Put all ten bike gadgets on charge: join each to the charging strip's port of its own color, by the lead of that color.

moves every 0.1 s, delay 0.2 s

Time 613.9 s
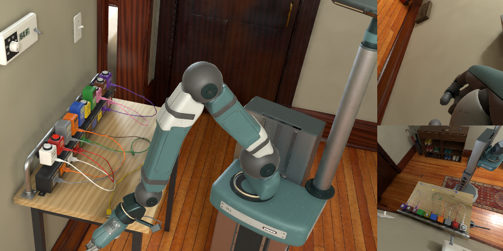C533 R462761474467590529434500425015t517526606i517568608m506543574e523630493

B513500494
B509500495
hold
B501500495
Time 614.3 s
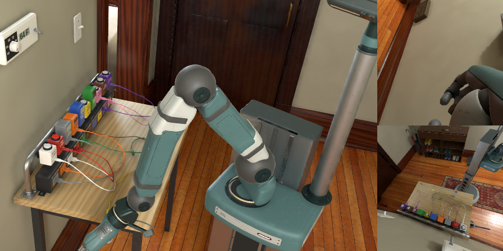C533 R458761470468590529433500426015t517526606i517568608m506543574e518630487

B500500489
B500500480
R499501500 B500500471
B500500463
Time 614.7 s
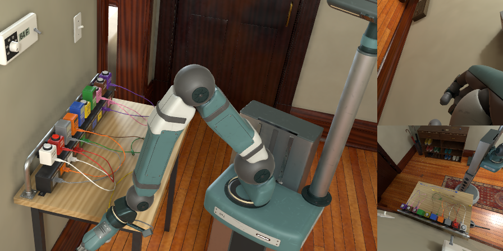C533 R457761472468590530432500427015t517526606i517568608m506543574e517630487

R500501501 B500500455
B500500447
B499501440
B499501434
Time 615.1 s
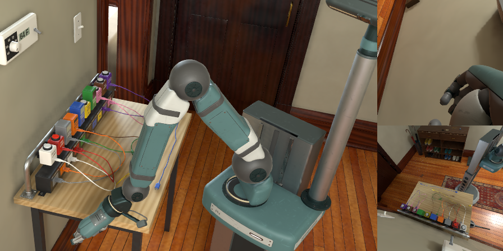C533 R452761485472590533424500435015t517526606i517568608m506543574e515630493

R502500501 B500501429
B501501423
B500501419
B500501417
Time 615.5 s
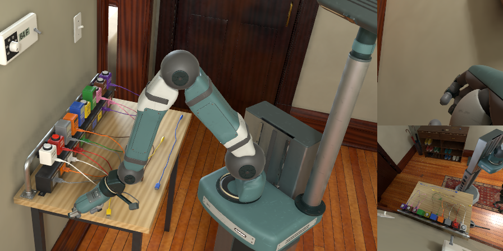C533 R447762511479590538413500451015t517526606i517568608m506543574e512629505

B500501414
B500501413
B500501413
B500501415
